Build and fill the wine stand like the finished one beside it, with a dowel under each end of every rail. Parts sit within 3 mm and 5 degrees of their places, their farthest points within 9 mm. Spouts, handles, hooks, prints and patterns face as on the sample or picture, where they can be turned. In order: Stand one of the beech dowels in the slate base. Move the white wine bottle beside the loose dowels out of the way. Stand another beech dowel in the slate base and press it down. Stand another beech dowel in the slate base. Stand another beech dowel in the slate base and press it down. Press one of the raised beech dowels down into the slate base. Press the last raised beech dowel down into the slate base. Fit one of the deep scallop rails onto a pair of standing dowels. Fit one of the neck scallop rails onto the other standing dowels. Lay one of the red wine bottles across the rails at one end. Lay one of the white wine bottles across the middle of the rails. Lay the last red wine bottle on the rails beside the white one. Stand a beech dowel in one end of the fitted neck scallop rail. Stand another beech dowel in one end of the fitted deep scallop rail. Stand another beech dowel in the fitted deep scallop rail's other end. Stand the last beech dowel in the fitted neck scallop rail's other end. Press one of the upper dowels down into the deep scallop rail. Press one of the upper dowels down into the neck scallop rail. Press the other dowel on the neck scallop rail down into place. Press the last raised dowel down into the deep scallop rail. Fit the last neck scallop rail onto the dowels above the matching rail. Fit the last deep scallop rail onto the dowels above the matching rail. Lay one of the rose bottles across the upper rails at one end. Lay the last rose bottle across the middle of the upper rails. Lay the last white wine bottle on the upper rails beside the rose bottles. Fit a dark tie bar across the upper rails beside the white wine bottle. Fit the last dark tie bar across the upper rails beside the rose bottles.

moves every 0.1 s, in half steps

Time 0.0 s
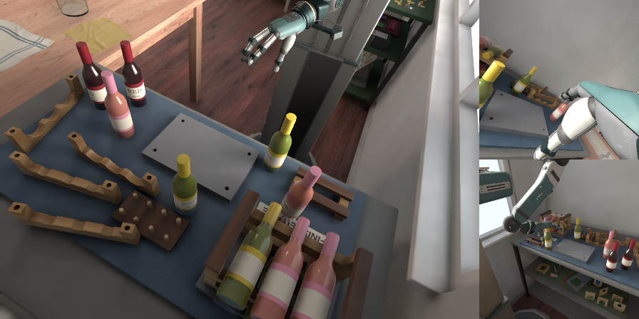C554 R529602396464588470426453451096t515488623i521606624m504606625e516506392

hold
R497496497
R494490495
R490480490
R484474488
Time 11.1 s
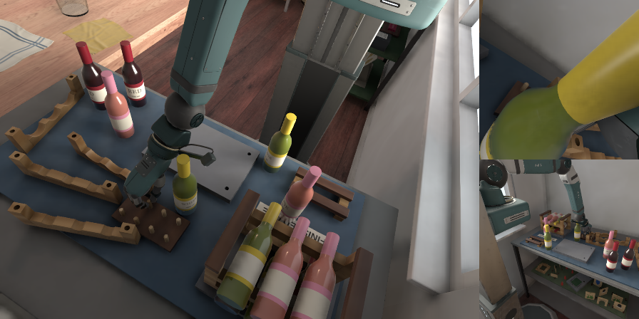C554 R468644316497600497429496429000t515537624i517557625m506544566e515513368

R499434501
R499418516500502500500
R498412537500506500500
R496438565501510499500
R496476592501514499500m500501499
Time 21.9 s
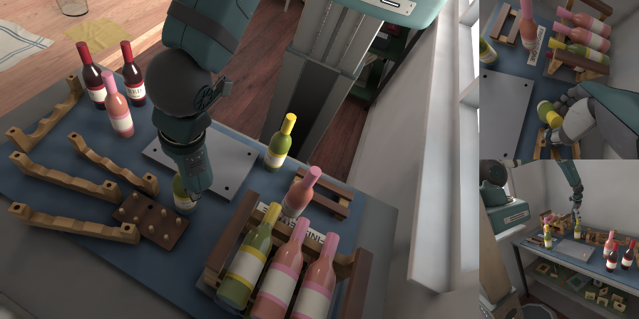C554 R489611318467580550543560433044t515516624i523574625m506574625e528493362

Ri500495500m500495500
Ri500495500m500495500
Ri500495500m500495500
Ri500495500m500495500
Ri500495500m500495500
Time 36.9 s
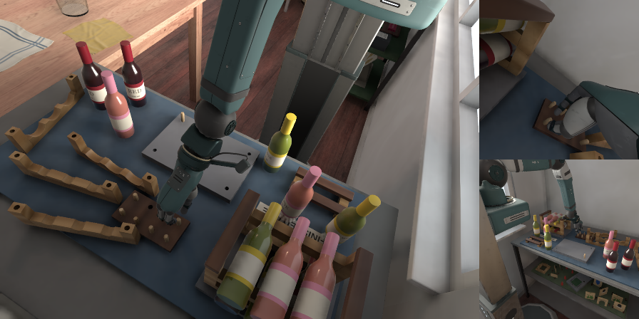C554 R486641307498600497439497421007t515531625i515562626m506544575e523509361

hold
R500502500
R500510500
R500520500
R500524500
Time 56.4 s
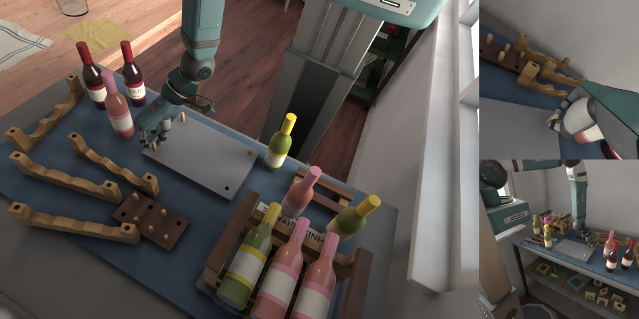C554 R463643356493600496415492448003t515534624i516560625m507545564e503506385

Rt500498500m500499507
R500498500m500499505
Rm500498505
R500498500m500499504
hold
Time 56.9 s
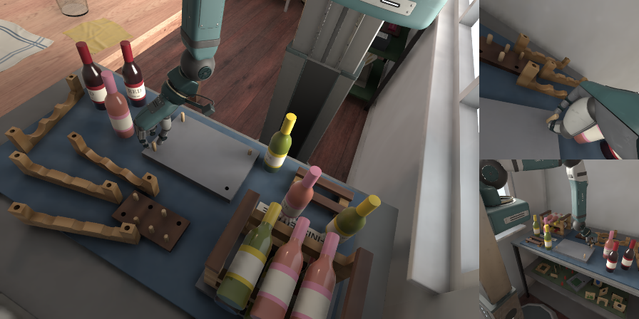C554 R463643356493600496415492448004t515532624i516561625m507542572e503506385

hold
Rm500501502
R500498500
R500486500
R501474499t500499500i499501500
R503462491500498500500
R506456479501496499500
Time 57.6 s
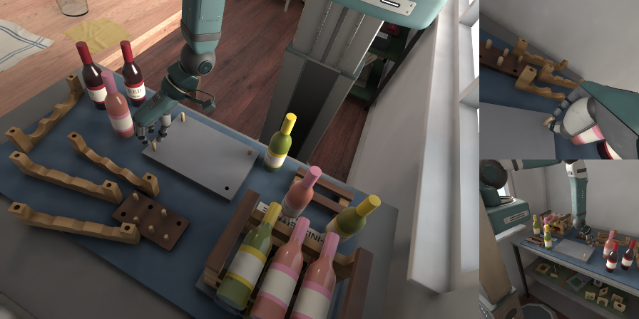C554 R464638356493600496415492448006t515532624i515562625m507543574e504501385

R514462450501490499500
R523474423501484499500
R530484407501480499500
R529488401501480499500
R531494400501482496500
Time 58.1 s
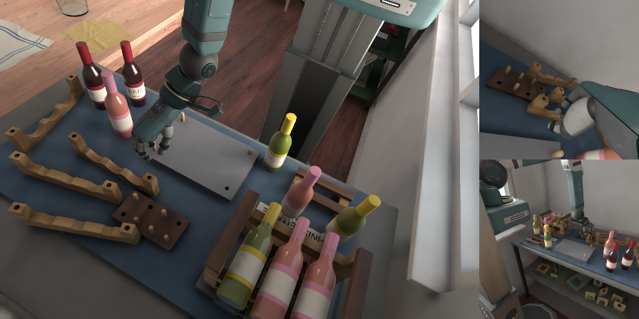C554 R469632337494600496423493437006t515532624i515562626m507543574e511496376

R532498399500482497500
R532506399501482499500
R530516407501484499500
R523532429501488499500
R517542453501492499500
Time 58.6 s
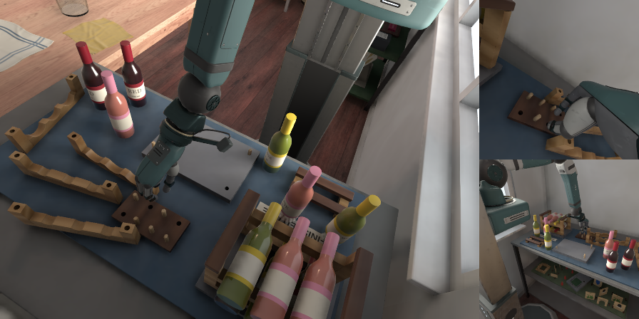C554 R476635314497600497433496426006t515532624i515562626m507543574e519503366

R508540477
R504530490
R501516499
hold
hold
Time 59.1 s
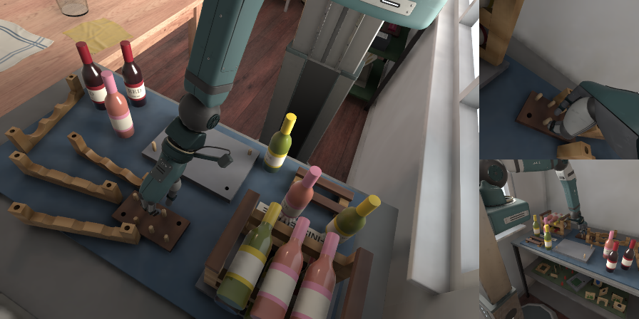C554 R477641311498600498434497425006t515532624i515562626m507543574e519510365

R500510500
R500520500499500501500
R501524499
R500522500
R500514500
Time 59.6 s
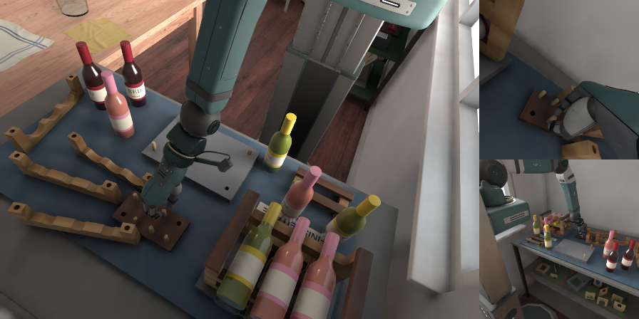C554 R477645311497600497434496425006t515532624i515562626m507543574e519514364

hold
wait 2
Rt500504500i501495500
hold
Rt500504500i501494500
Rt500504500i500494500
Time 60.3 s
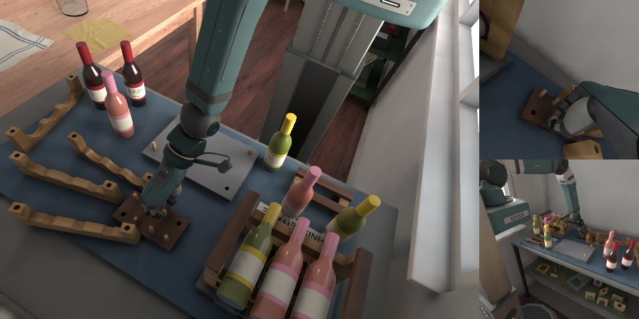C554 R477646311497600497434496425001t515535624i516558626m507543574e519515364

Rt500501500i500498499
Rt501504499i501495498m500500499
Rt501508497i502491496m500500497
Rt501510496i502490496
Rt501510497i501490497m500500497
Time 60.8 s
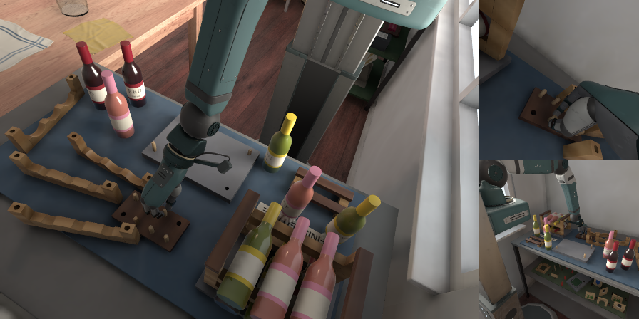C554 R477646311497600497434496425000t515536624i517556625m507543571e519515364

Rt501510497m500500497
Rm500500497
Ri502490496m500500497
hold
R500492500m500500497
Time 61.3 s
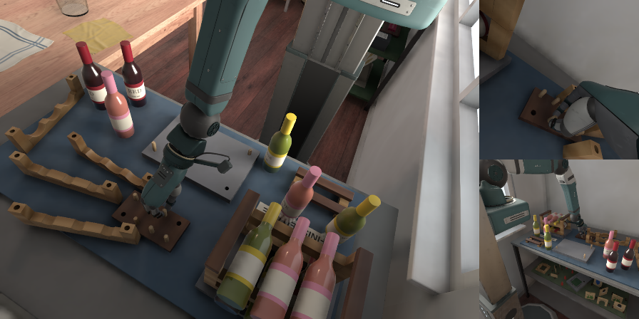C554 R477646311497600497434496425000t515536624i516556625m507544567e519515364

R500478500
R513470507
R536470520500498500500m500501498
R563478535500494500500
R584484545500492500500
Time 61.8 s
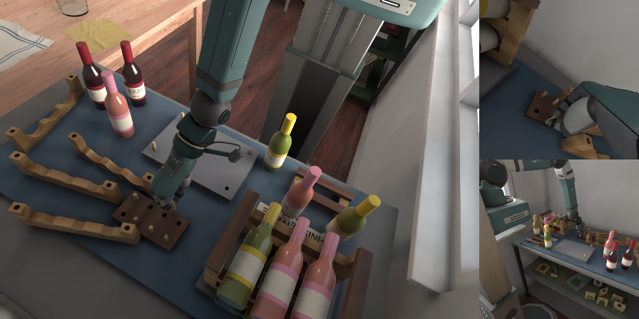C554 R483640315497600497435496424000t515536624i517556625m507545564e521506364

R596488552500492500500
R599490555501490499500
R592492551501490499500
R581494543501492499500
R562500531500494500500
